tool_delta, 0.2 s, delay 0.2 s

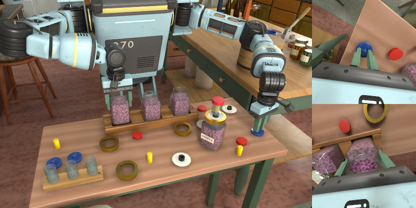R -147 521 807, 0 100 -1, -96 0 -27, 76. L 415 599 761, 1 100 0, -85 1 -52, 19. Base. Camera 627, 0 54 84, 100 0 0

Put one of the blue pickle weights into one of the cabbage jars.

R499500523500500500487 L500501501500500500488 B500500500
